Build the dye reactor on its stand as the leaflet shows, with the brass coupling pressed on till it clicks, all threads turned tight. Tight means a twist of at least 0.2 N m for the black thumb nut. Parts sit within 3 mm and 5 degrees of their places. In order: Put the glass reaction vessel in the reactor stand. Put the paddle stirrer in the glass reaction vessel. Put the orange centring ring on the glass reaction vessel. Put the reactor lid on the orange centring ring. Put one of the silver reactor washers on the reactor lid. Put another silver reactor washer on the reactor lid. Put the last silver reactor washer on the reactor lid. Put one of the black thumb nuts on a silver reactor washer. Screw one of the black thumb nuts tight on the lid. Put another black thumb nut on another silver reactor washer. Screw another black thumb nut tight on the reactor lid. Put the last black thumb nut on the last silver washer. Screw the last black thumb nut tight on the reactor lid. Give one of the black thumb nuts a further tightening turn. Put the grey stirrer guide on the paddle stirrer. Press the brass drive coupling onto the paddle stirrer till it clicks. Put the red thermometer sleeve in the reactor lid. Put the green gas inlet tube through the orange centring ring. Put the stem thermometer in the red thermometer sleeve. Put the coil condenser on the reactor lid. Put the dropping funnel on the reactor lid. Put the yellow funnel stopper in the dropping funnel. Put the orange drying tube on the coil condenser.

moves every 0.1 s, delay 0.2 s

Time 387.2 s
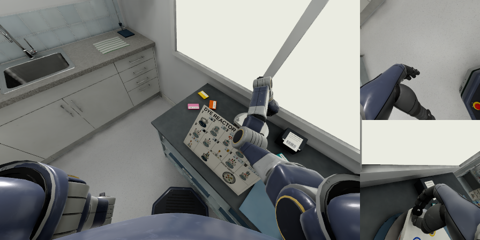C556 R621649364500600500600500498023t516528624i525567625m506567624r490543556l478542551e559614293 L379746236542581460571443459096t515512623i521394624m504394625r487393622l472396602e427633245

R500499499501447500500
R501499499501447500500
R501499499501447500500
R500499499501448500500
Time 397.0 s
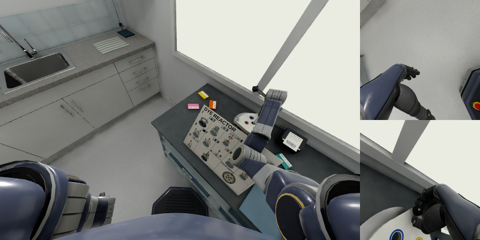C555 R621650363500600499564501577026t516527624i525567625m505567625r490541559l478540554e563621282 L379746236542581460571443459096t515512623i521394624m504394625r487393622l472396602e426633245

R500499500501447501500m501500500r500500501l500500501
R500499500501447501500
R501499499501450501500
R501499499501456501500t499499500i499500500m500501500r500500502l500500502
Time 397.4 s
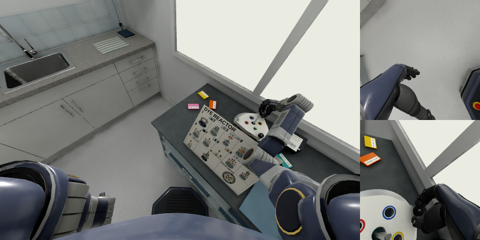C555 R621650364501600499501501600026t516527624i525567625m506567625r490541561l479539555e575616284 L379746237542581460571443459096t515512623i521394624m504394625r487393622l472396602e426633245

R500498499500462501500r500499503
R500498498500469501500l501499502
R500498498500483501500r500500502l500500502
R500499498500495500500r500500502l500500502
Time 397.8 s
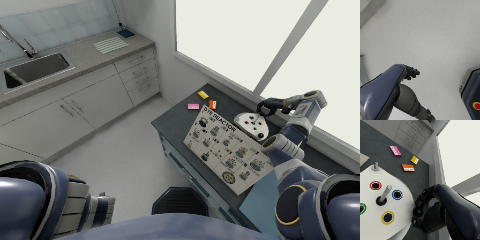C556 R621650364500600500441500581027t515526624i524567625m506568625r491540563l478539557e588600291 L378746236542581460571443459096t515512623i521394624m504394625r487393622l472396602e426633245

R499499499
hold
hold
Ri500499500m500499500
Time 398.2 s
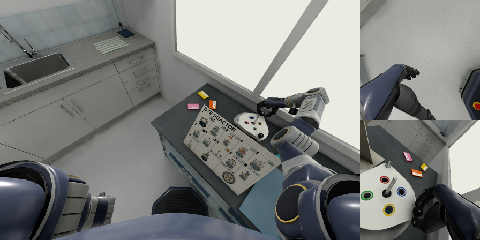C555 R621650363500600500434500575027t515526624i524567625m506568625r491540566l478539559e590598291 L379746236542581460571443459096t515512623i521394624m504394625r487393622l472396602e426633245

R500499499500501500500t500504500i500495500m500496500
hold
R499500499500504500500m500496500
R499500498500517500500t500499500i500499500m501500500
R499499498500530500500t501510497i499495498m500496498r500500499l501500499
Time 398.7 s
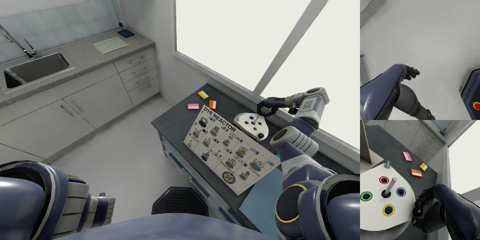C556 R621649364500600500435500576021t515528624i524564626m506565625r491540566l478539559e589599291 L379746236542581460571443459096t515512623i521394624m504394625r487393622l472396602e426633245

R500500498500538500500t502521493i498490496m500491496r500500497l501500497
R500500499500545500500t503526490i498487495m499487494
R500499499500550499500t503524491r500500497
R500499499500552499500i498487496m499486495r499500497l500500498
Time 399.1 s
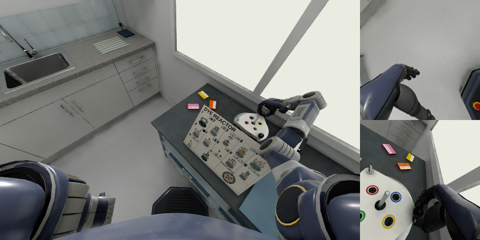C556 R621650363499600499477500597018t515531623i524562625m507565625r491540564l479539557e577615284 L379746236542581460571443459096t515512623i521394624m504394625r487393622l472396602e426633245

R500499499500553500500l501501498e469514496
R500499499500553500500r500500497l501501498
R500499498500553500500r500501497l500501498
R500499498500553500500
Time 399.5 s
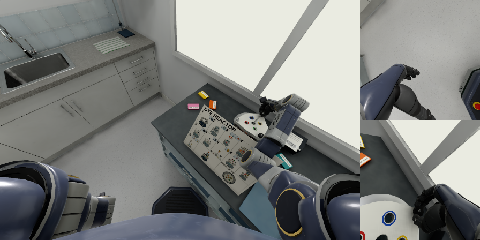C556 R621650364500600500552500585017t515531623i524562625m506565625r490540561l479540555e564621282 L379746236542581460571443459096t515512623i521394624m504394625r487393622l472396602e427633245

R501500498499553500500t502523492r500501498l500500498
R500500498499553500500
R500499498499551500500r500501498l500501498
R500499497499544500500
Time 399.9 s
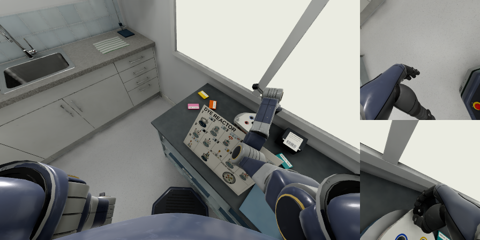C556 R621650364500600501597500522017t515531623i524562625m506564625r490541558l479540553e559615291 L379746236542581460571443459096t515512623i521394624m504394625r487393622l472396602e427633245

R500500497499539500500
R500499497500531500500r499501499
R499499497500517501500
hold
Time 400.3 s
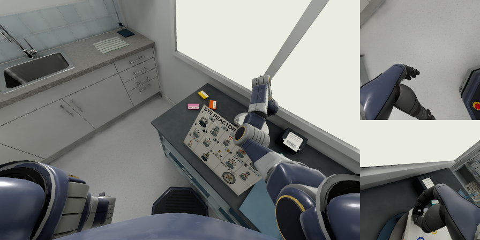C556 R621649364501600500592499460017t514531623i524562625m506564625r490542556l478541551e563600303 L379746236542581460571443459096t515512623i521394624m504394625r487393622l472396602e427633245

Rt503522492i497488496m500488495r500501500
hold
Rt502514496i498493498m500493497
R499499497499498500500t500502500i500499500m499499500r500499500
R499499497499492500500t500499500i501501500m499501500
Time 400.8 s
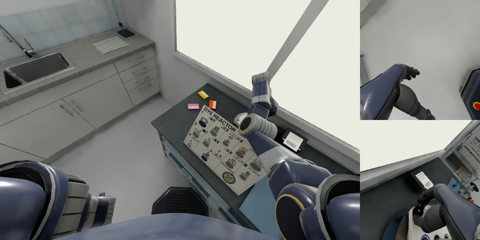C556 R621649364501600501587500452017t514531624i524562625m507564625r490543556l478542551e564597304 L378746236542581460571443459096t515512623i521394624m504394625r487393622l472396602e426633245

R499500497500479501500t500498500i500502500m500502500
R499500497500467501500t500498500i500503500m500503500
R499500498500459500500
R499500499500453500500m500501500
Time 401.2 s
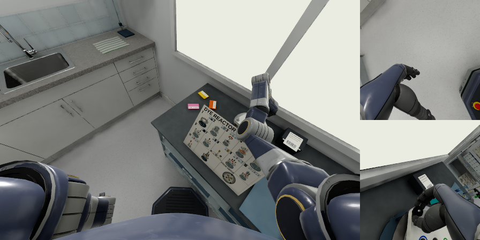C556 R621649363500600500596500471022t515528624i525565625m506566625r490542556l478542551e561608298 L379746236542581460571443459096t515512623i521394624m504394625r487393622l472396602e427633245

R500500499500449501500i500500499
R501500498500447501500
R501499498501447500500i500499499
R501499499501448500500
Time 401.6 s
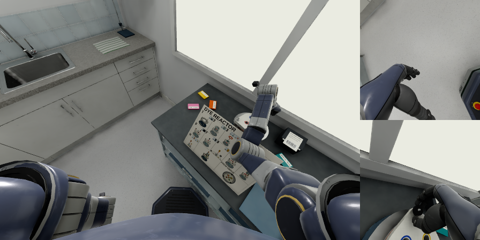C555 R621650364499600499591501542025t515527624i525567625m506568625r490542556l478542551e560620286 L379746236542581460571443459096t515512623i521394624m504394625r487393622l472396602e427633245

R501500499501448500500
R501500499501447501500
R501499499501447501500t500499500i500501501r500499502l500499501
R501499499500447501500
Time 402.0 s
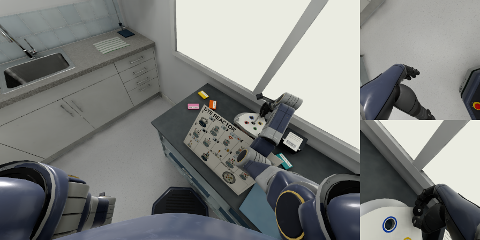C555 R621650363501600499534500594025t515527624i525566625m506568625r490542556l478542551e569620283 L379746237542581460571443459096t515512623i521394624m504394625r487393622l472396602e427633245

R500499499500451501500r500498503l501498503
R500498499501458501500i499500500r500499505l501499505
R500498499501463501500l501499504
R500498499500473501500i499500500
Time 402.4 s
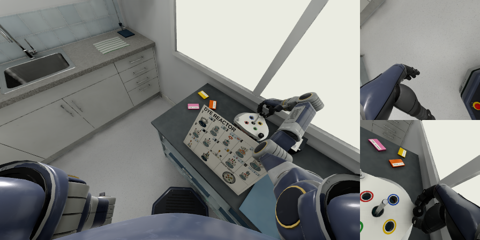C556 R621650364501600500460501592026t514526624i525567626m506568625r490540559l478540553e583607288 L379746236542581460571443459096t515512623i521394624m504394625r487393622l472396602e426633245

R500498498500488500500r500500502l500500502
R500499498500497500500r500500502
Rr500500502l500500502
Rr500500502l500500502
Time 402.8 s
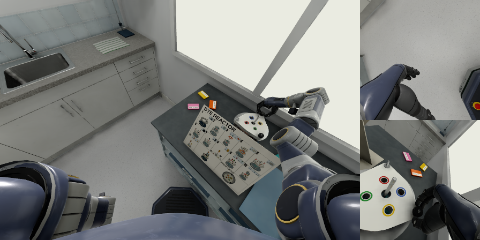C556 R621649363500600500434500575026t514526624i524567626m506568625r490540563l479539557e590598291 L378746236542581460571443459096t515512623i521394624m504394625r487393622l472396602e426633245

Rr500500502
Rt501504500i500495500m500495500
R499499499500501500500
R499499499500502500500t500504500i500494500m500495500
Rt501508498i499495499m500496498
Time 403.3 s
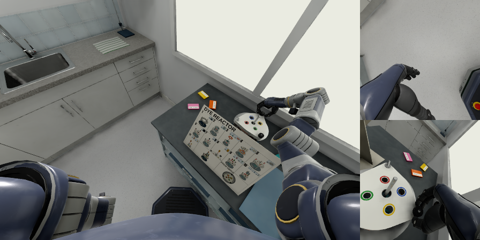C556 R622650363500600500434500575022t515528624i524565626m506566626r490540566l478539559e590598291 L379746236542581460571443459096t515512623i521394624m504394625r487393622l472396602e427633245

R500499498500508500500t503527490i498487495m499487494r500501498l501500498
R500499498500520500500t506543477i497479490m499479488r500500497
R499499499500526500500t507546473i496476489m499476487l501501497
R499499499501524500500t508546473i496475489m498475487r500500497
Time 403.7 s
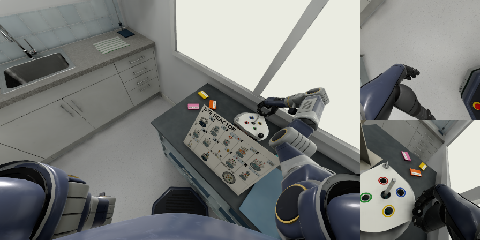C556 R621650363500600500442500581017t514531624i524562625m506564625r490541565l479539558e586604289 L379746236542581460571443459096t515512623i521394624m504394625r487393622l472396602e426633245

R500498499500522499500m498475487r500500497l501500498
R501499499500522499500i503473488r500500497l500500498
R501499499500522500500t508544476i502474489m499477488r500500497l500500498
R501499499500521500500t507540479i502477491m500480490l500500498
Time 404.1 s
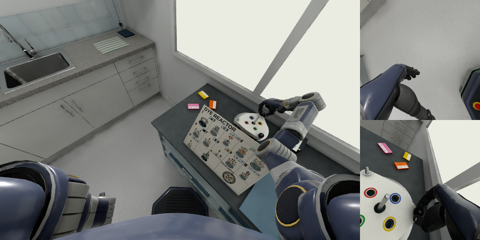C556 R621650363500600500474500597017t514531624i518563625m506563625r490540561l479540556e578614285 L379746236542581460571443459096t515512623i521394624m504394625r487393622l472396602e427633245

R500499499500521500500t506535483i498481492m499482491r500501497l500501498
R498499498500522500500t505530487i494487495m497484493l500501498
R498499498500522500500t506523492i494491497m496487495l500501498
R500499499500521500500t508519494i496492498m499489496r500501498
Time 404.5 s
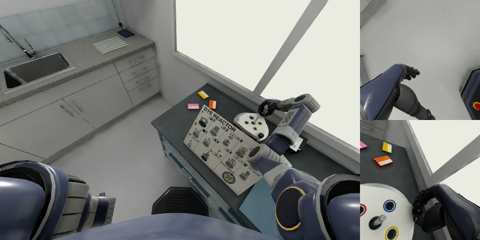C556 R621650363500600500507500600015t512532623i527560625m508564625r490541558l479541553e571619282 L378746236542581460571443459096t515512623i521394624m504394625r487393622l472396602e426633245

R500499499500521500500t509517495i497492497m500490496l500501499
R500499499500522500500r499501499
R500499499500522500500t508521493i498489496m499488495r499502500
R500499498500522500500t509528489i497486495m499484493
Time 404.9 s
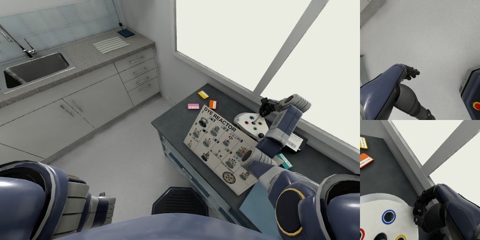C556 R621649363500600501539500592017t512531624i524562625m506564625r490542556l478542551e566621281 L379746236542581460571443459096t515512623i521394624m504394625r487393622l472396602e427633245

R500499498500517500500t510535484i497482493m499481491r500501500
Rt510537482i496481492m499480490
R500499498499502500500
Rt510536483
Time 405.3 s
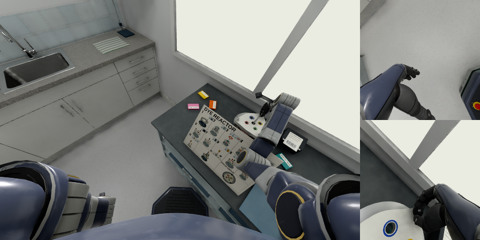C556 R621650363500600501562499578016t513532624i525562625m505563625r490543556l478542551e564622281 L379746236542581460571443459096t515512623i521394624m504394625r487393622l472396602e427633245

Rt510534484m501482492
R501499498500500500500t505518494i499490497m501491496
R501499498500499500500t499500500i501500500m501500500
R500499498500489500500t499499500i500502500m500502500
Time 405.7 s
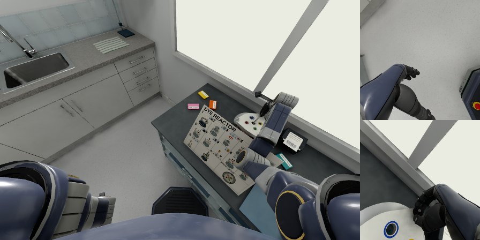C556 R621650363500600500562500578016t514532624i523562625m503562625r490543556l478542551e564622281 L379746236542581460571443459096t515512623i521394624m504394625r487393622l472396602e427633245

R500499498500472500500t500498500i499503500m500503500
R500500499500461500500t500497500i499503500m499503500
R501500499500457500500m500503500
R500499499500456501500
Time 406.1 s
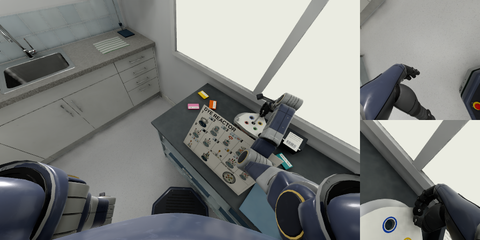C556 R621649363500600500539500592022t513529624i523567626m504566625r490543556l478542551e568620281 L379746236542581460571443459096t515512623i521394624m504394625r487393622l472396602e427633245

R500498500501456501500m500500499
R500499500501456500500t500499500m500499500r500499501l500499501
R500499499501457500500t501499500m501500500r500500503l500500503
R500498498501467501500t502499500m502500500r500498506l500499504
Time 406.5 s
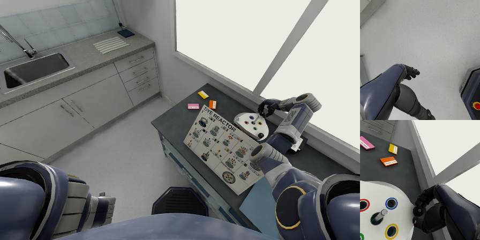C555 R621650364500600500475500597025t513527624i523567626m503567625r490543556l478542551e581611286 L379746236542581460571443459096t515512623i521394624m504394625r487393622l472396602e427633245

R500498498500484501500r500499503l501497504
R499499498500496500500m502500500r500497504l501498505
R499499499r500498504
hold
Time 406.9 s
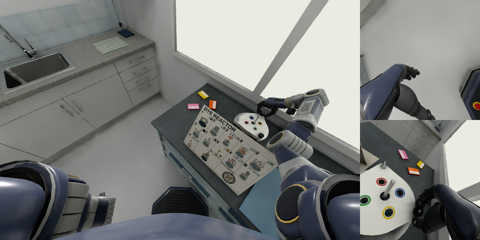C556 R621650363499600500440500580026t515526624i523567626m505567625r490541561l478539556e588602290 L378746236542581460571443459096t515512623i521394624m504394625r487393622l472396602e426633245

Rr500500502l500500502
Rt500504500i500494499m500495500r500501502
R500499499500501500500
R500499499500502500500t500504500i500494500m500495500
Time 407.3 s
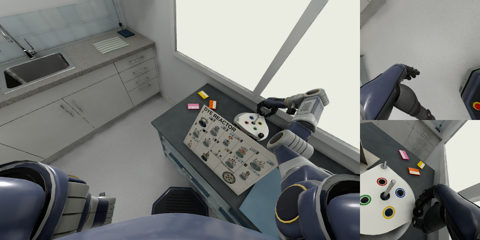C556 R621650363500600500440500580025t515527624i523566626m506566625r490540565l478539559e588602290 L379746236542581460571443459096t515512623i521394624m504394625r487393622l472396602e427633245

Rt501507498i500497499m500496498
R500499498500506500500t503527490i498488495m499487494r500500497l501500498
R500500498500514500500t506543478i497479491m499479489
R500499499500519500500t507546473i496476489m498476487r500500497l501500497
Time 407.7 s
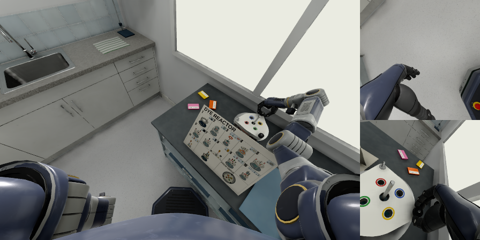C556 R621650363500600500444500583018t515530624i524563625m506564625r490540566l479539559e587603289 L379746236542581460571443459096t515512623i521394624m504394625r487393622l472396602e427633245

R499499499500521500500i496476489m498475487r500500497l501500497
R499499499500521500500r500500497e481517494
R502499499500522499500t511546473r500500497l500500498
R502499500500522499500t512544475i500476490m500476487r500500497l500500498
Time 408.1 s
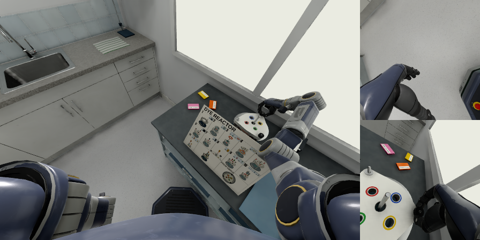C555 R621650363499600500471500596016t510532623i520562624m505564625r490540562l479539556e580612286 L379746237542581460571443459096t515512623i521394624m504394625r487393622l472396602e427633245

R502499500500522500500t512541478i499478491m501477489l500500498
R502499499500522500500t512539480i500479492m501479490r500501497l500501498
R503499499500522499500t512538481l500501498
R502499499500522499500t511537482i500480492m503481491
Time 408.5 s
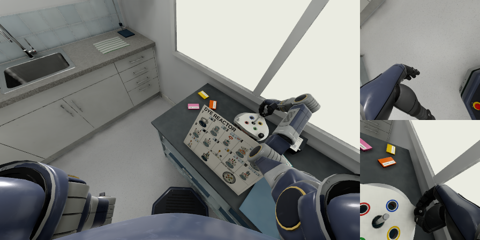C556 R621650363499600500503500600016t510532623i521562625m502563625r490540558l479540553e573617283 L379746236542581460571443459096t515512623i521394624m504394625r487393622l472396602e427633245

R501499499500522500500t511534484i499483493m500482491r499501499l500501499
R501499498500522500500t511531486i498485494m500483492l500501499
R501499498500521500500t512528489i497487495m501485493r500501499
R501499499500521500500t513525490i497487495m502486494r500502499l500501499
